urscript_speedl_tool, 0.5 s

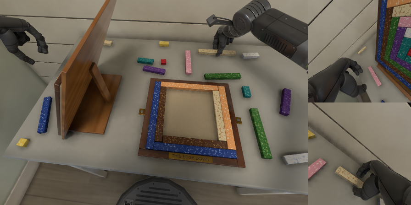R 270 420 543, 0 100 0, 10 0 99, 35, tips 15 22 124, 24 72 125, 6 72 125, -10 40 66, -22 39 59. L -360 286 360, 0 100 1, -28 1 -96, 34, tips 15 -22 125, 24 -72 126, 6 -72 126, -10 -40 66, -21 -38 59. Base. Head 6 47. Camera 1241, -1 84 54, 100 2 0

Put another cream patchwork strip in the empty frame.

speedl(in_tool([-0.001, 0.000, 0.005, 0.00, 0.00, 0.02]), a=5) # right
rq_move(201) # right
set_thumb([0.000, 0.012, 0.000]) # right
set_index([0.000, -0.007, 0.000]) # right
set_middle([0.000, -0.007, 0.000]) # right
set_ring([0.000, 0.000, 0.000]) # right
set_little([0.000, 0.000, 0.000]) # right
speedl(in_tool([0.000, 0.000, 0.000, 0.00, 0.00, 0.00]), a=5) # left
rq_move(163) # left
set_thumb([0.000, 0.000, 0.000]) # left
set_index([0.000, 0.000, 0.000]) # left
set_middle([0.000, 0.000, 0.000]) # left
set_ring([0.000, 0.000, 0.000]) # left
set_little([0.000, 0.000, 0.000]) # left
set_base([0.000, 0.000, 0.000])
set_head([0.00, 0.00])
